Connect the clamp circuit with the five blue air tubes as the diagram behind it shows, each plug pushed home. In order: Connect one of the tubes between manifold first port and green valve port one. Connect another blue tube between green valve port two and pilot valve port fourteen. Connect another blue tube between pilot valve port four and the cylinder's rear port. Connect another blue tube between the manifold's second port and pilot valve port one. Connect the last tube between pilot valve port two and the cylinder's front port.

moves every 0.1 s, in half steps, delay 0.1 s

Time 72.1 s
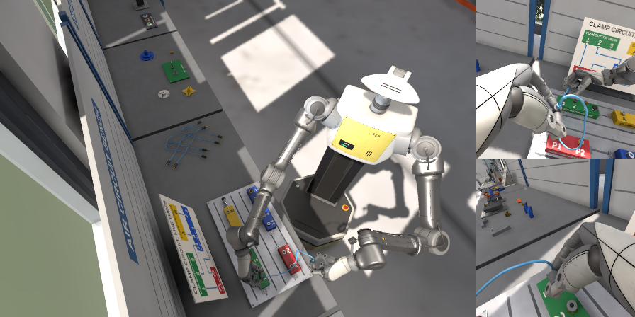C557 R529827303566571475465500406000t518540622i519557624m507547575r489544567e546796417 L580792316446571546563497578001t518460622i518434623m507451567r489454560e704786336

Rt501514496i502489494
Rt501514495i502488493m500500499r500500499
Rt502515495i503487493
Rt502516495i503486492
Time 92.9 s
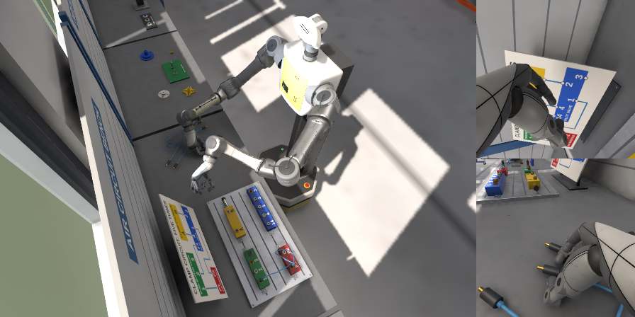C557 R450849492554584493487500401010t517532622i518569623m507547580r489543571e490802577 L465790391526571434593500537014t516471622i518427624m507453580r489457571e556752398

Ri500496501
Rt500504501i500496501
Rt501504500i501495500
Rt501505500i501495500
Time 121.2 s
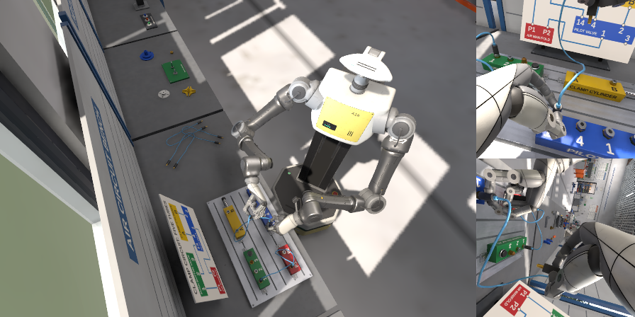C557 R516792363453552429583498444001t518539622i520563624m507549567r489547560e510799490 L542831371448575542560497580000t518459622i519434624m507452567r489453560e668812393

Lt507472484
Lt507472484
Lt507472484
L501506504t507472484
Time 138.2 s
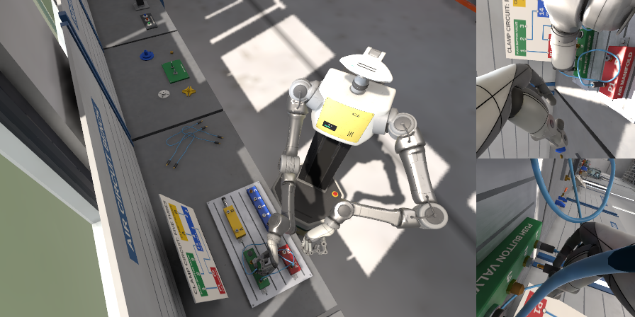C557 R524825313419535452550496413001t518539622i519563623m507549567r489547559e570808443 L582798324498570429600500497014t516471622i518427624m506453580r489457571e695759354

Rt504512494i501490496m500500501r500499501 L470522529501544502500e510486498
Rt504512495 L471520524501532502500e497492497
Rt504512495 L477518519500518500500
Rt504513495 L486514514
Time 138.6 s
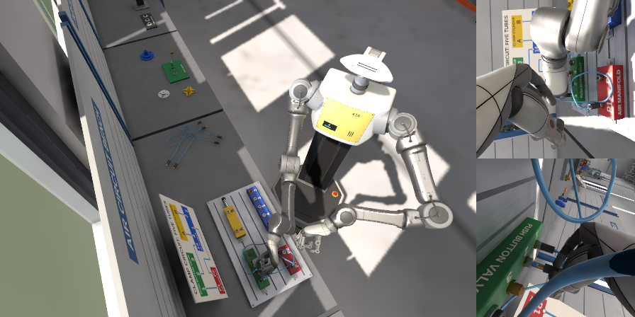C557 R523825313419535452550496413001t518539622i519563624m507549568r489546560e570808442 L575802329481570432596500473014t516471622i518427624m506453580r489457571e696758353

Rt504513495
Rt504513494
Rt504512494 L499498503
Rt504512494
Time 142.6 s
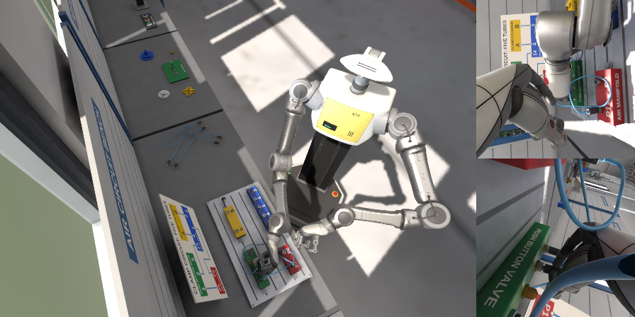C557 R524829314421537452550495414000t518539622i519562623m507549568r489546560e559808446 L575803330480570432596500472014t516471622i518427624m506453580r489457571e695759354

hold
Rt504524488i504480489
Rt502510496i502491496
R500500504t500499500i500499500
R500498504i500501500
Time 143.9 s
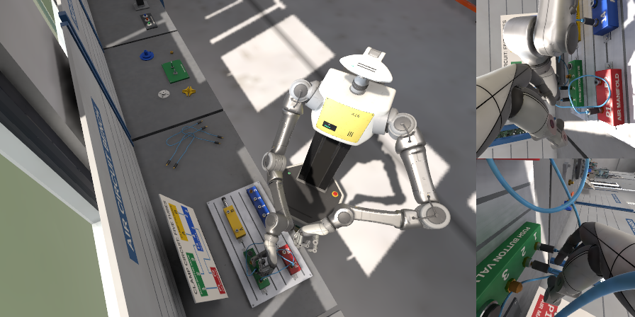C557 R523824314427554458550500413012t516531622i518571624m507547575r489544567e549802442 L575803330480570432596500472014t516471622i518427624m506453580r489457571e695759354

Rm500501504r500500503
Rr500500502
R501498502
Rt500503500i500497500
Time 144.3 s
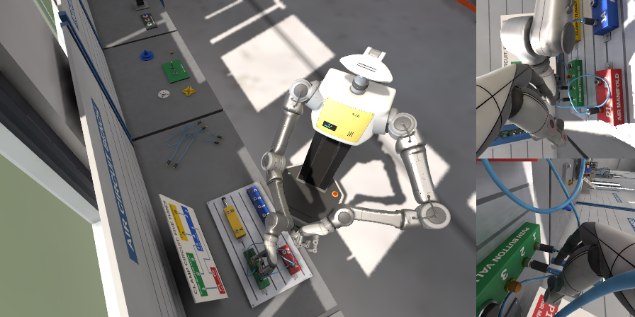C557 R523824314427554458550500413012t516531622i518570624m507547580r489543571e549802442 L575803330480570432596500472014t516471622i518427624m506453580r489457571e695759354

R501498502t501505500i501495500
R499500503t501505500i501495500e489490494
Rt501505500i501495500e489490494
R499498503502500499500t501505500i500495500
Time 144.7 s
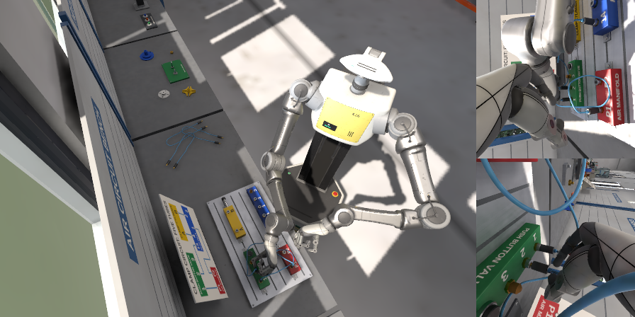C557 R523824314427554458550500413003t517536622i519565624m507547580r489543571e547801442 L575803330480570432596500472014t516471622i518427624m506453580r489457571e695759354

Rt501505500i500495500
Rt501505500i500495500
R499500503t501505500i501494500
R499502503t501505500i501494499e492494497
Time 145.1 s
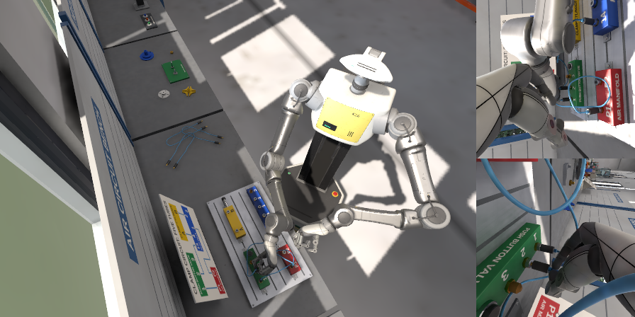C557 R523824313427555458550500413000t518542623i519559625m507547580r489543571e547801442 L575803330480570432596500472014t516471622i518427624m506453580r489457571e695759354

R501506502t501506500i500499499
R501512502t501507497i501493496m500500499r500500499
R501516502m500500498r500500498
R499522503
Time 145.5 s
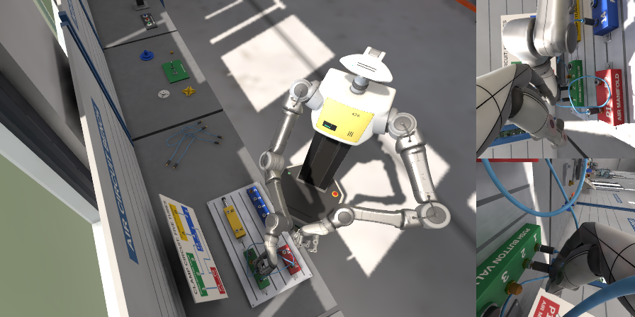C557 R524825313427554458550500414000t518543622i519559624m507547579r489543570e547801442 L575803330480570432596500472014t516471622i518427624m506453580r489457571e695759354

R497532503m500500498r500500498
R494538502
R493542503
R495542504
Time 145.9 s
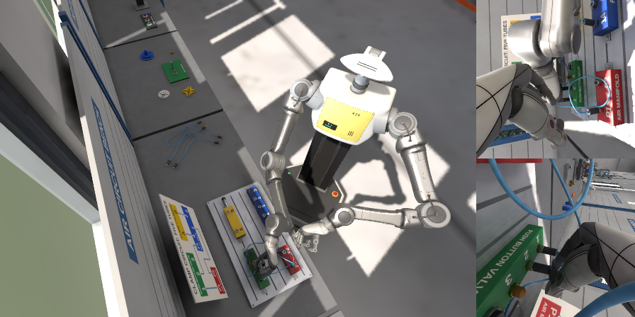C557 R524826313427554457551500414000t518541622i519558624m507548577r489543568e548800441 L575803330480570432596500472014t516471622i518427624m506453580r489457571e695759354

hold
R495538504
R495530504
R496520506
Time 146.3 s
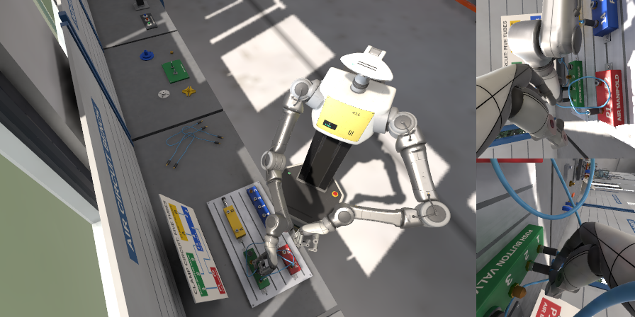C557 R524826313427554457551500414000t518540622i519558624m507548577r489543568e548800441 L575803330480570432596500472014t516471622i518427624m506453580r489457571e695759354

R496512506
R496508506
hold
R498508505
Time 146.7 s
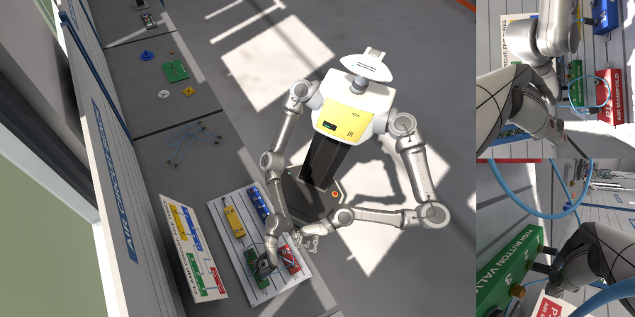C557 R524826313428554458550500414000t518541622i519558624m507548577r489543568e547801441 L575803330480570432596500472014t516471622i518427624m506453580r489457571e695759354

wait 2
R499502503500500500500t501507498i501494497
R501496502t500501500i500501499m500499501r500500501
Rt499492500i499510499m500500502r500500502
Rt498488500i498514500r500500503
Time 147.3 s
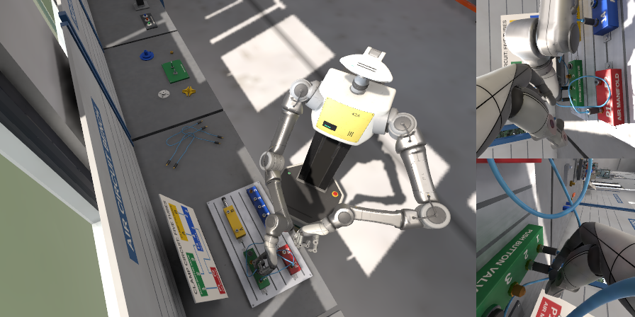C557 R524826313428555458550500414000t518541622i519559624m507547578r489543569e547801442 L575803330480570432596500472014t516471622i518427624m506453580r489457571e695759354

Rt498488500m499500502
R501496504t499494500
R501490504m500500501
R500482504
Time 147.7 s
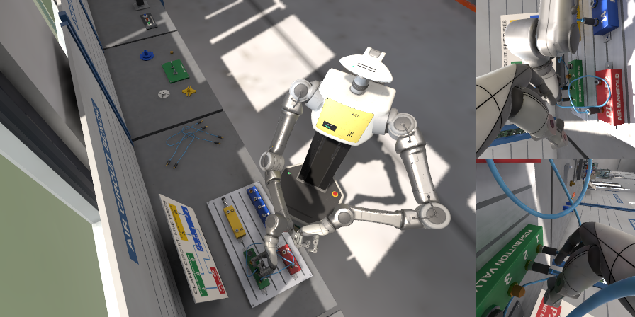C557 R524826313427554458550500414015t516529622i518572624m506547580r489543571e547801442 L575803330480570432596500472014t516471622i518427624m506453580r489457571e695759353

R497470508e476484499
R492460512e460478501
R479452519
R467450526i500500499
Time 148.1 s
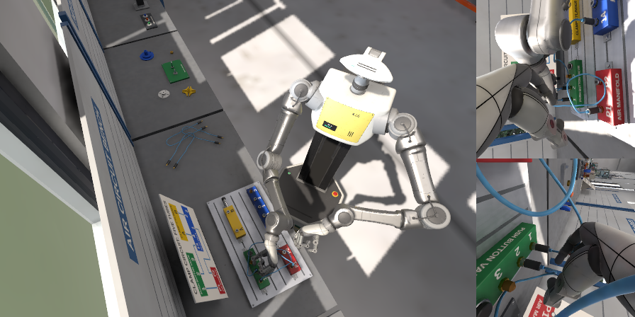C557 R523819314427554458550500414015t516529622i518572624m507547580r489543571e540798443 L575803330480570432596500472014t516471622i518427624m506453580r489457571e695759354

R454456531
R445466536
R439478541
R436488544
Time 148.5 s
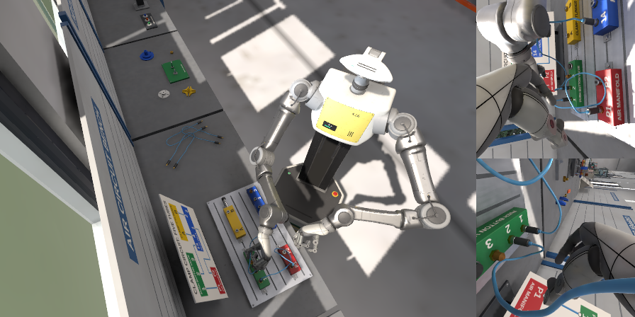C557 R513811321427554458550500414015t516529622i518572623m507547580r489543571e530797449 L575803330480570432596500472014t516471622i518427624m506453580r489457571e695759354

R438494550
R443498552
R450500554
R460498547
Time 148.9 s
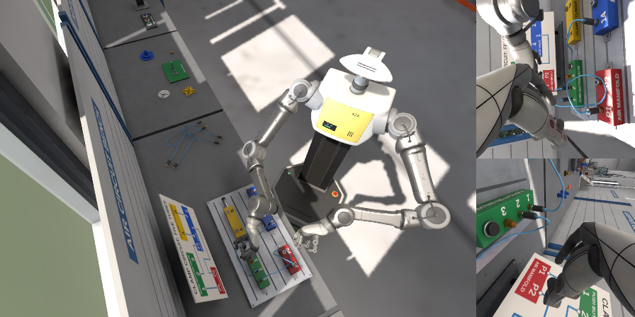C557 R501811330428554458550500414015t516529622i518572623m507547580r489543571e522798459 L575803330480570432596500472014t516471622i518427624m506453580r489457571e695759354

R473500536
R485500523
R494500513
hold
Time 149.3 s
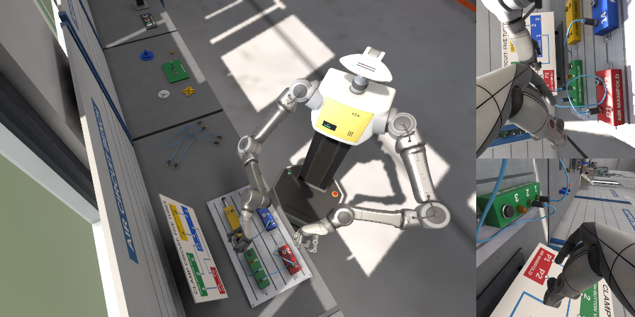C557 R496811337428554458551500414015t516529622i518572623m507547580r489543571e519798464 L574803330480570432596500472014t516471622i518427624m506453580r489457571e695759354

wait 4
R503498501
hold
R503498501
hold
hold
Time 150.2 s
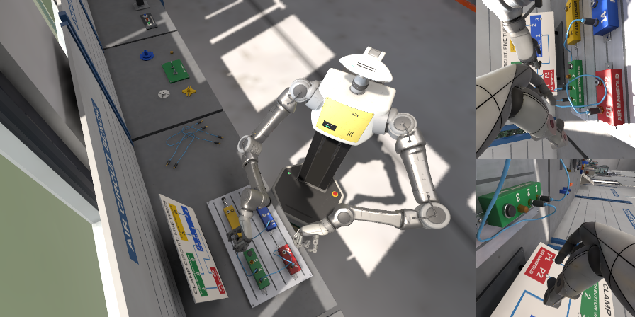C557 R496811337427554458550500414015t516529622i518572623m507547580r489543571e519798464 L574803330480570432596500472014t516471622i518427624m506453580r489457571e695759354

R505496507504500494500 L509496496500494500500
R512492515508502486500 L521494492500486500500
R523484526513504478500 L536490482500474500500
R533478536519504467500 L552486474500462500500
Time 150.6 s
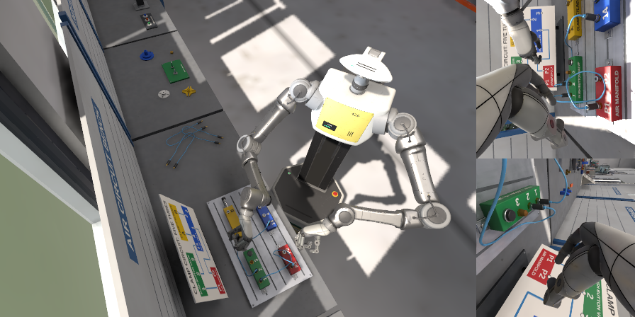C557 R498810340432563462549500413015t516529622i518572623m507547580r489543571e517797464 L579802327487571430598500482015t516471622i518427624m506453580r489457571e697760354

R544472547526506456500 L567484463500450500500
R549470554529506448500 L578480457500440500500
R552470557530506444500 L585480452499436498500e503502501
R550472558531508441500 L586478450499434498500e499496498
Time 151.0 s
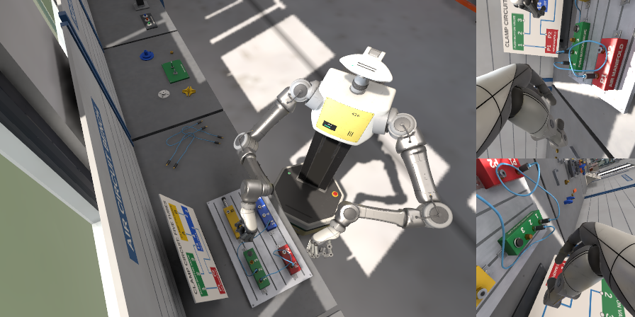C557 R509806350457587478546500411015t516529622i518572623m507547580r489543571e513792464 L595799318514571431598500521015t516471622i518427624m506453580r489457571e700762355

R551472560531508441500 L586478450499434498500e490498497
R548472559531508441500 L584478451499434498500e489502498
R548474559528508440500 L578480453499440498500e486498497
R548476559528508438500 L571482457499446498500e483496496
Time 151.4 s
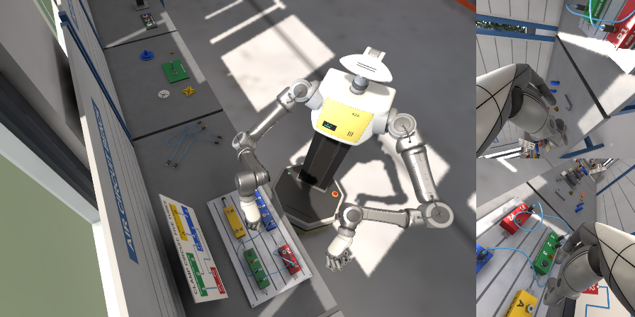C557 R520801363496600498541500409015t516529622i518572623m507547580r489543571e511790463 L613795308543572445579500561014t516471622i518427624m506453580r489457571e699761355

R549478560528508438500 L556486468499458498500e488496496
R548480559526506441500 L539488479499470498500
R544482552522506446500 L521492488499484498500
R536486544519506454500 L507496497
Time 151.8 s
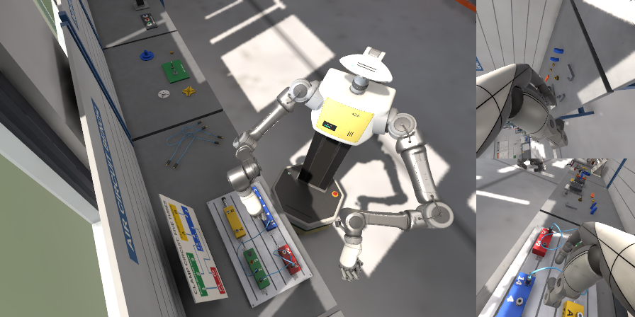C557 R532797375535593513536500407015t516529622i518572623m507547580r489543571e513794466 L622793303554571456563499577014t516471622i518427624m506453580r489457571e698760355

R526490533515504466500 L503498501497498499500
R517492521509502479500
R509496512505500490500
hold
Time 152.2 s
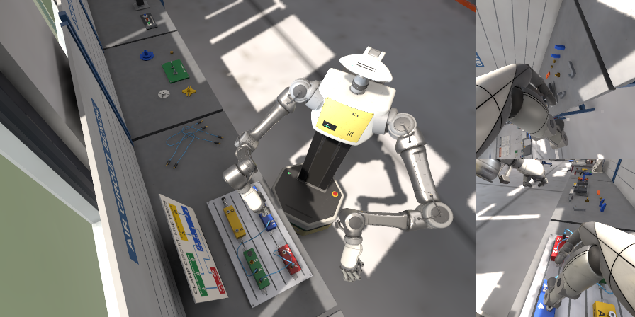C557 R536795379551584519534500406015t516529622i518572623m507547580r489543571e514796468 L622793303555571456563500578014t516471622i518427624m506453580r489457571e698760355

hold
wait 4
L503498501
hold
hold
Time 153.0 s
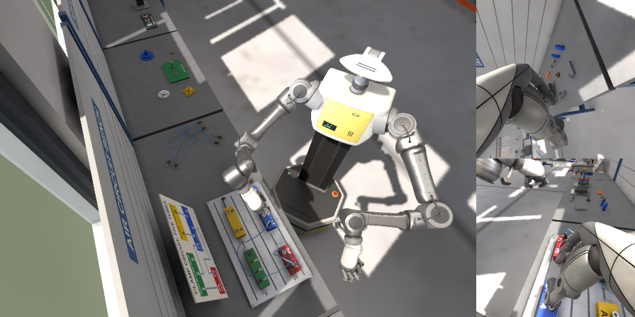C557 R536796379551584519534500406015t516529622i518572623m507547580r489543571e514796468 L623793303555571456563500578014t516471622i518427624m506453580r489457571e698760355

hold
B499498499
B498492496
B495484491
L496494506500500500500 B492474486
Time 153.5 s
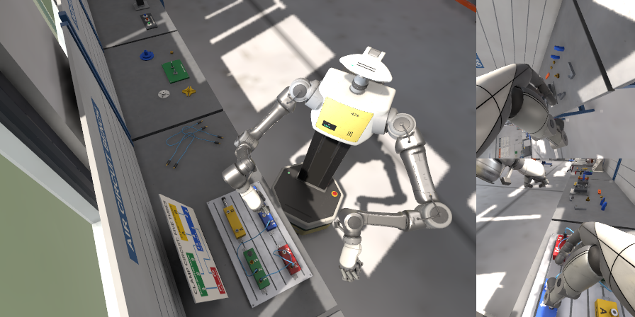C557 R534796382551584519533501406015t516529622i518572623m507547580r489543571e512796472 L619794305554571455564500577014t516471622i518427624m506453580r489457571e695760356

B489466481
B487457476
B484451472
B482445469
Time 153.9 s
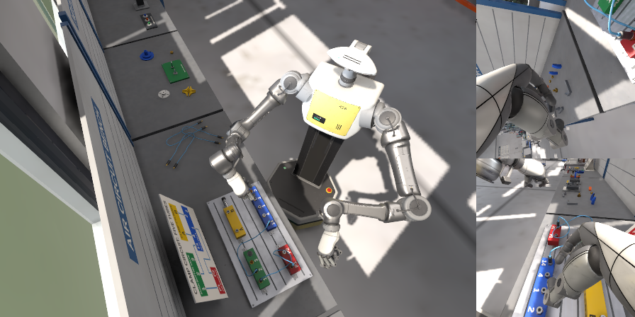C557 R514796403552584515527501404015t516529622i518572623m507547580r489543571e499796493 L594793320551571452569500573014t516471622i518427624m506453580r489457571e673760366

B480440466
B479436463
B477433462
B476431461
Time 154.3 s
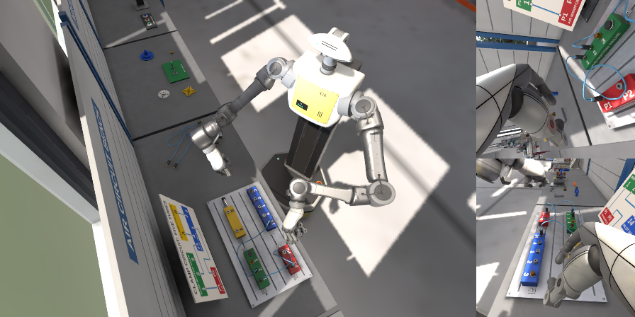C557 R487796437553584510517501401015t516529622i518572623m507547580r489543571e482796528 L558793346546571447576500565014t516471622i518427624m506453580r489457571e642760383

B476430460
B477431460
B478433462
B479436464
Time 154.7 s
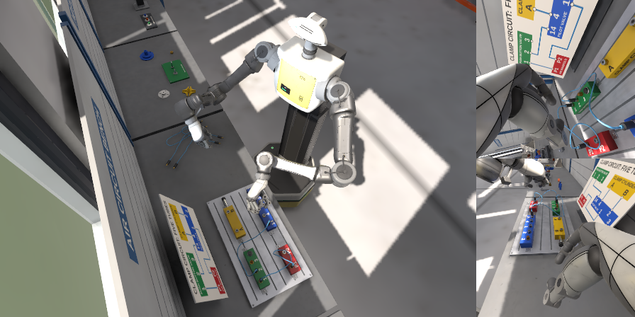C557 R462796477554584503506500400015t516529622i518572623m507547580r489543571e467796568 L522793379540571442583500556014t516471622i518427624m506453580r489457571e610760406

B480440466
B482446469
B484451472
B487459476
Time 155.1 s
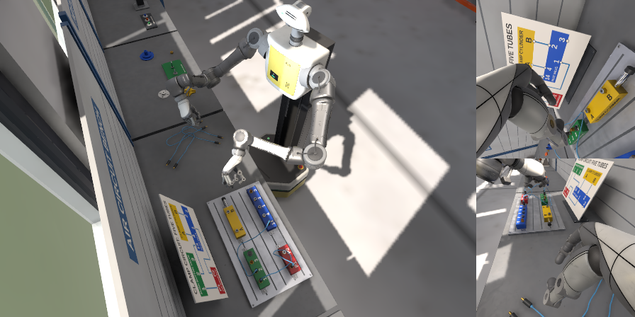C557 R445796512555584498497500400015t516529622i518572623m507547580r489543571e458796602 L496793409535571438587500549014t516471622i518427624m506453580r489457571e586760427

R505498496500500500500 B489466481
B492475486
B495484491
B498493495
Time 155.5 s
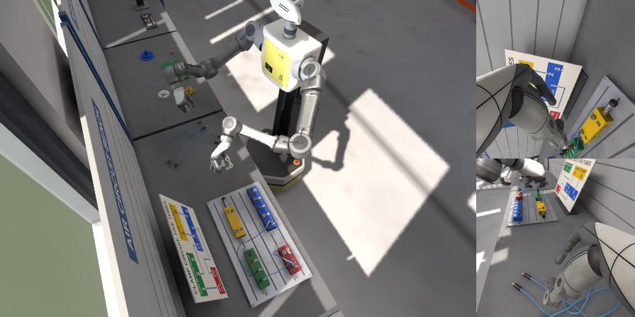C557 R438796529555584495492500400015t516529622i518572623m507547580r489543571e455797618 L484793424532571437589500545014t516471622i518427624m506453580r489457571e575760439

hold
hold
hold
hold
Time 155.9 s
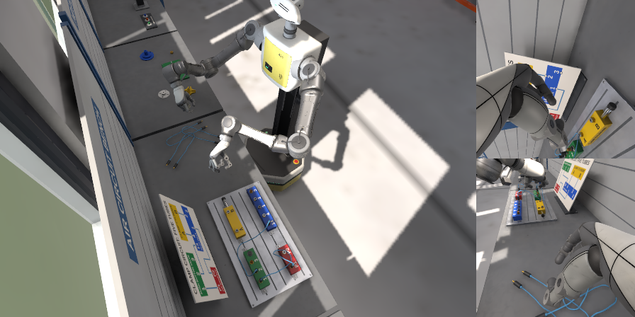C557 R438796529554584496492500400015t516529622i518572623m507547580r489543571e455797619 L484794423532571437590500544014t516471622i518427624m506453580r489457571e574760439

hold
hold
hold
hold
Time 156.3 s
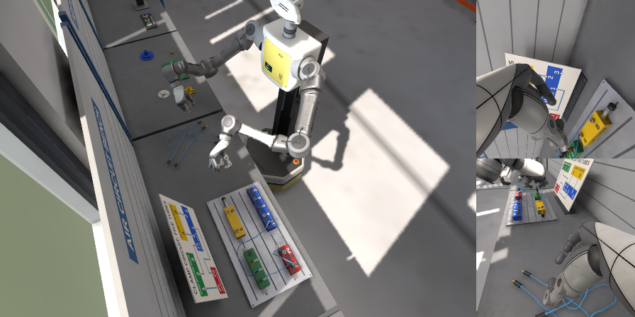C557 R438796529554584496492500400015t516529622i518572623m507547580r489543571e455797619 L484793424532571437590500544014t516471622i518427624m506453580r489457571e574760439

R499508503500494500500
R492522507500486500500
R485546512500474500500
R479566517500464500500
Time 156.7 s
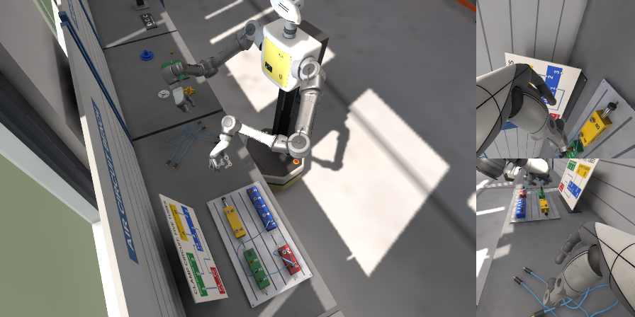C557 R436801531555584501502500400015t516529622i518572623m507547580r489543571e454796618 L484793424531571437590500544014t516471622i518427624m506453580r489457571e574760439

R476588520500452500500e474466482
R474602523498444501500e463450476
R475608525499444503500e468450461
R481604524499450503500e484464442
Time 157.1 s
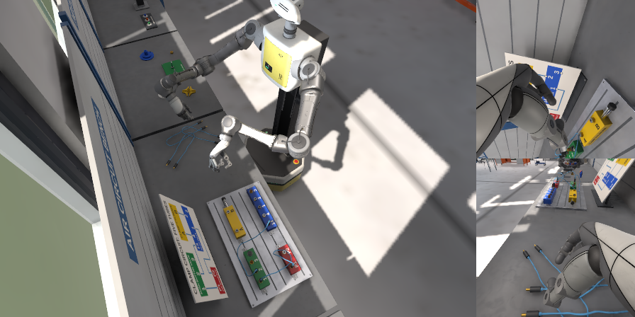C557 R430821536551583521538500408015t516529622i518572623m507547580r489543571e449788614 L484793424532571437590500544014t516471622i518427624m506453580r489457571e574760439

R489590521501460502500
R496572517501472502500
R500548511499484503500
R502528506
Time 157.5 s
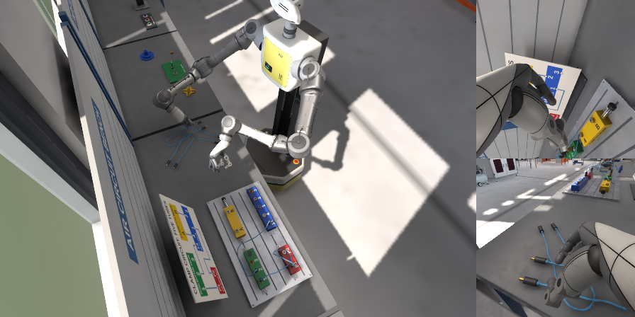C557 R428837539546583531557499418015t516529622i518572623m507547580r489543571e449785604 L484793424531571437590500544014t516471622i518427624m506453580r489457571e574760439

R504512505
R503502503501500502500
hold
hold
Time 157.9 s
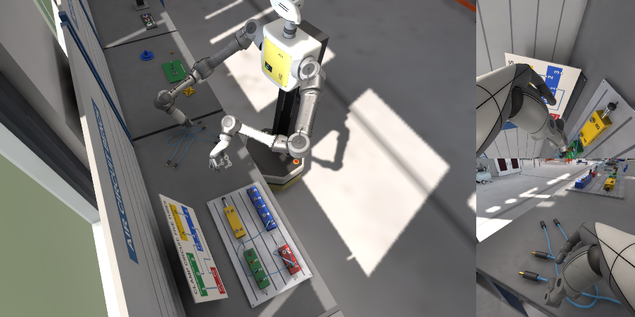C557 R428839540545584531558500418015t516529622i518572623m507547580r489543571e449786604 L484793424532571437590500544014t516471622i518427624m506453580r489457571e575760439

R508504505
R515510511
R522518519
R528524523
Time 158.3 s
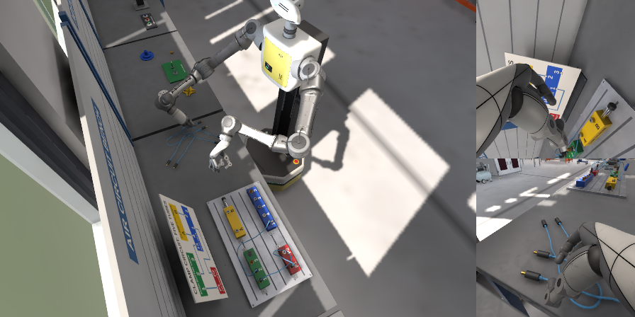C557 R431841541544584531558500418015t516529622i518572623m507547580r489543571e450788607 L484793424532571437590500544014t516471622i518427624m506453580r489457571e575760439

R533530524500502500500
R529530521
R524526517
R516520513
